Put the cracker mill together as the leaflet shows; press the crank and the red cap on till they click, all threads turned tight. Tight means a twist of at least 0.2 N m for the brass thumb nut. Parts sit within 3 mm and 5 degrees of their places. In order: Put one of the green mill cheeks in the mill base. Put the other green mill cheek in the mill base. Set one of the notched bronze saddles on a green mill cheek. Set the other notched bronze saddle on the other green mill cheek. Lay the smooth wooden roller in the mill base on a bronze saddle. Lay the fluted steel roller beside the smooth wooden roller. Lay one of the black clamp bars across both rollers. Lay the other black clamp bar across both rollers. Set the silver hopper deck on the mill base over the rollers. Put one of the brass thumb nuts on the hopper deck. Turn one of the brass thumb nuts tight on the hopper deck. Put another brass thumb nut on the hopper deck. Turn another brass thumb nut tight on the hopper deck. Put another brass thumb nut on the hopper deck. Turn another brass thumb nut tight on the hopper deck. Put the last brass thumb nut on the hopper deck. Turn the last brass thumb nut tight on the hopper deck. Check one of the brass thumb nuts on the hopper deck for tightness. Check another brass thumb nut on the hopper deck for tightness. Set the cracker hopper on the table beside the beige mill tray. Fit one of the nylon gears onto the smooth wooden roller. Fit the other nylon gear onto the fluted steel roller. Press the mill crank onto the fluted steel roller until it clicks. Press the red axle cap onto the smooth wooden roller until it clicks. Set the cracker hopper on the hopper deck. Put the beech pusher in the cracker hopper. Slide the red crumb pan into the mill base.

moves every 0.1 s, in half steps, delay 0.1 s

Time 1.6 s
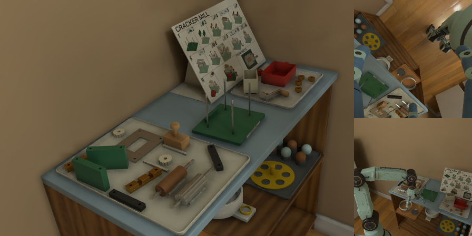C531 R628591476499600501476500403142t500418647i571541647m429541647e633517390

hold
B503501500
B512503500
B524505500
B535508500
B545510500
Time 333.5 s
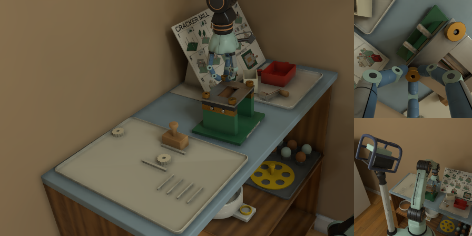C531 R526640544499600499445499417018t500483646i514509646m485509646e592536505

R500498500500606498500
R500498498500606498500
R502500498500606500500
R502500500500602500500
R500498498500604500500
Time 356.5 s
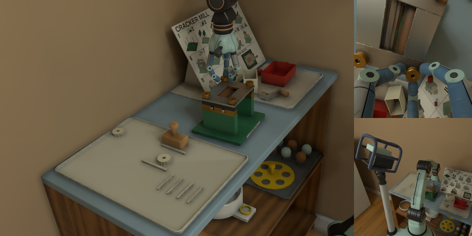C531 R526640544499600498417500556027t500478647i519511647m481511646e591537505

R500500500500394502500
R500500500500396500500
R500500500500394500500
R500500500500396502500
R500500500500394502500
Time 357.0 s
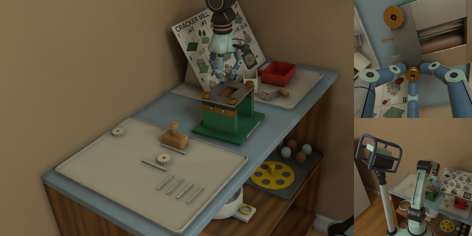C531 R526640544500600498405499470027t500478647i519511647m481511646e591537505

R500500500502396502500
R500500500502394502500
R500500500500394502500
R500500500500396500500
R500500500500396500500
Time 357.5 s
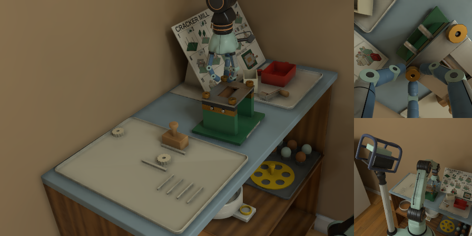C531 R526640544499600499474498403027t500478647i519511647m481511646e591536505

R500500500500396502500
R500500500500396502500
R500498500502398502500
R500500500502428502500
R500500500500472500500
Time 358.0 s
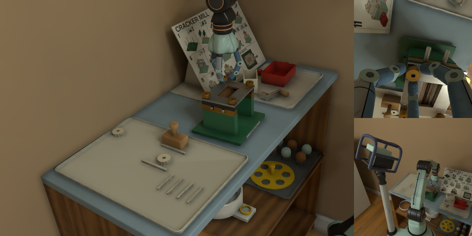C531 R526640544499600499572500431027t500478647i519511647m481511646e591536505

R500500500
R500500500500500500500
hold
Rt500503500i497499500m502499500
Rt500506500i495497500m504498500
Rt500506500i495497500m504498500
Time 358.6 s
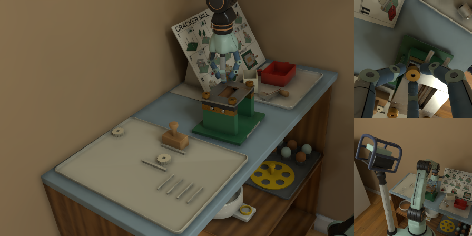C531 R526640544499600499576500436025t500480647i518510647m482510646e591536505

R500502500t500501499i495497499m504498500
Rt500504498i496498498m502498499
Rt500509496i490494494m509495495
Rt500515493i484491490m515492491
Rt500516493i481489489m517491490
R500500500500502500500
R500500500500532500500
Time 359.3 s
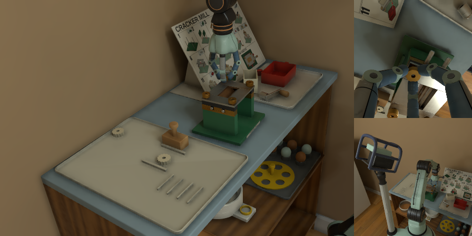C531 R526640544499600499576500435018t500483646i515509646m485508646e591536505

R500500498500574500500
R502500498500598500500
R502500498500604498500
R500500498498604498500
R500500498498606500500
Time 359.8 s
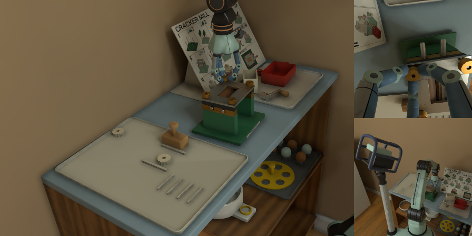C531 R526640544499600500510500401018t500483647i515509646m485508646e591536505

R500500498500606500500
R500500498500602498500
R500500498500602500500
R500500498500606500500
R500500498498604500500
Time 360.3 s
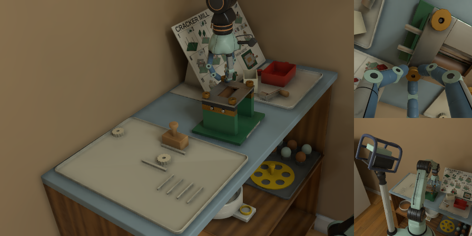C531 R526640544499600500421499438018t500483647i515509646m485508646e591536505

R500500498498604500500
R500500498500604500500
R498500498500606498500
R498500498500604498500i483488490m517492491
R498500500500604500500
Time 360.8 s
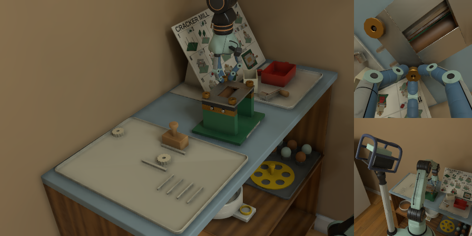C531 R527640544500600499403500523018t500483647i515509646m485508646e591536505

R498500500500604500500
R498498500500606500500
R498500500500606500500
R498500500500604500500
R498500500500606500500
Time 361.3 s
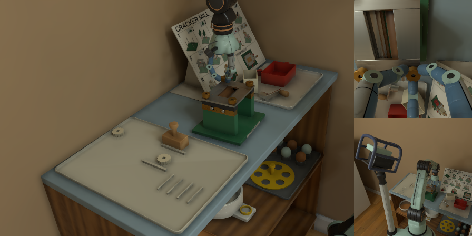C531 R527640544500600499476501597018t500483647i515509647m485509646e591537505

R498500500500604500500
R500500500500602500500
R500500500500606500500
R500500500500606498500
R500500500500604498500
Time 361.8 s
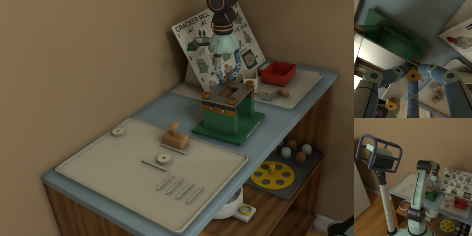C531 R526640544499600499569501572018t500484647i515508647m486509646e591536505

R500500500500604500500
R500500500500606500500
R500500500500606498500
R500500500500604498500
R500500500500572500500i481490489
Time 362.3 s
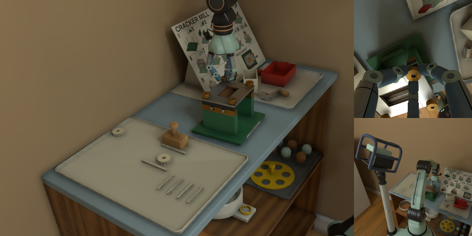C531 R526640544499600499598501481018t500483647i516508647m486509646e591536505

R502500500500530500500
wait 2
Rt500510496i487493494m510494495
Rt500502499i497498499m503499499
Rt500499500i501501500m499501500
R500500500t500497500i503502500m497502500
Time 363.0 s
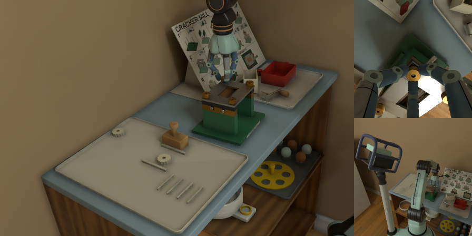C531 R526640544499600499591501459021t500482647i516509647m484509646e591536505

Rt500497500i503502500
hold
Rt500498500
Rt500499499
R500500500500488500500i500500499m499500500
R500500500500448500500
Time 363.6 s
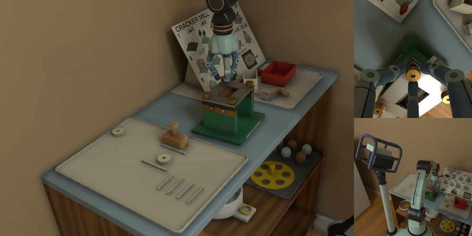C531 R526640544499600499592500461027t500478647i519511647m482511646e591536505

R500500500500412500500
R500500500500398500500
R500500500500394502500
R500500500500396502500
R500498500500394500500
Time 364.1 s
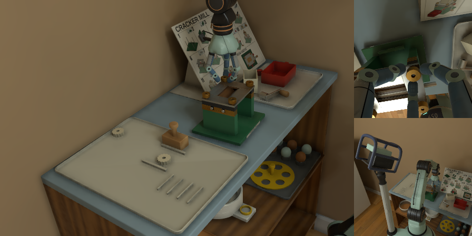C531 R526640544499600499590501543027t500478646i519511646m481510646e591536505

R500500500500394500500
R500500500500396500500
R500500500500396500500
R500500500500394502500
R500500500500394502500
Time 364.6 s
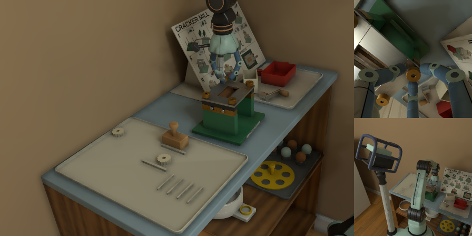C531 R526640544500600500522500597027t500478646i519511646m481510646e591536505

R500500500500396500500
R500500500500396500500
R500500500500394500500
R500500500500396500500
R500500500500396500500
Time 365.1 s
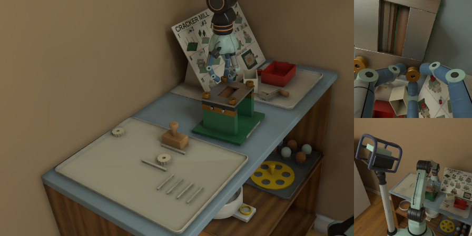C531 R526640544499600499422500563027t500478646i519511646m481510646e591536505

R500500500500396500500
R500500500500396500500
R500500500500396500500
R500500500500396502500
R500500500500396502500
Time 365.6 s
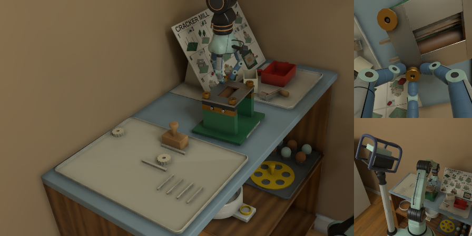C531 R526640544499600499402499479027t500478646i519511646m481510646e591536505

R500500500500394500500
R500500500500394500500
R500500500500396500500
R500500500500394500500
R500500500500394502500
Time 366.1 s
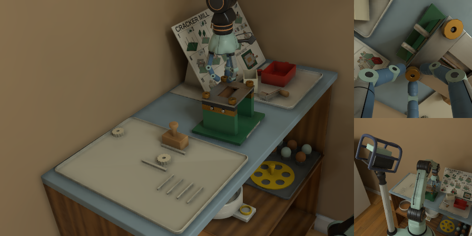C531 R526640544500600499475499403027t500478646i519511646m481510646e591537505

R500500500500396502500
R500500500500396500500
R500500500500396500500
R500500500500408502500
R500500500500448502500
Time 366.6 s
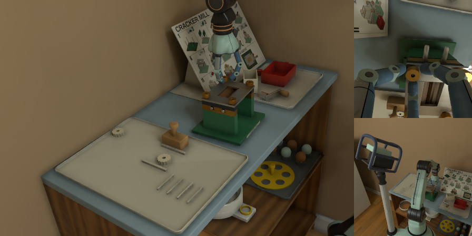C531 R526640544500600499560499420027t500478646i519511646m481510646e591537505

hold
hold
hold
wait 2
R500502500
hold
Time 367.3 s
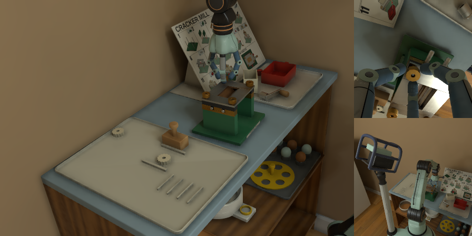C531 R526640544499600499577500436027t500478646i519511646m481510646e591537505

hold
Rt500502500i498499500m501499500
Rt500504500i496498500m504498500
Rt500504500
Rt500505500i496498500m504498500
Rt500499500i500501500m504498500
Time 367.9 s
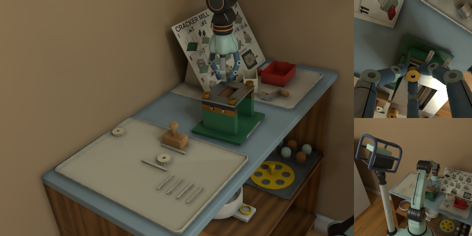C531 R526640544499600499577500436022t500481647i517510647m485509647e591537505

Rt500506497i491495496m508496496
Rt500515492i481489488m518490489
R500500500t500517491i479487487m519489487
Rt500516492i480489488
R500498500500532500500
R500498500500576498500
R500498500500600498500i479490488m519488488
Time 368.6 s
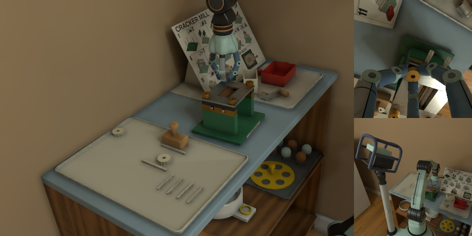C531 R526641544499600499564499423018t500483646i516508646m486508646e591537505

R500498500500606498500t500518491i476488485m522487485
R500498500500598498500t500520489i474487483m524485483
R500498500500588498500t500522488i472486481m526484481
R500498498500576498500t500521488
R500498498500566500500i472487481
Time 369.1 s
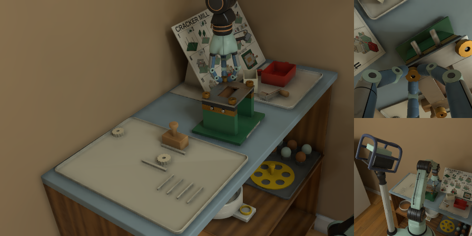C531 R526641544500600499478499402017t500483646i515507646m486508646e591537505

R500498500500564500500
R500498500500564498500i473488482m525484481
R500498500500564498500t500515493i480492489m518488488
R500498500500562500500m519488488
R500498500500564500500
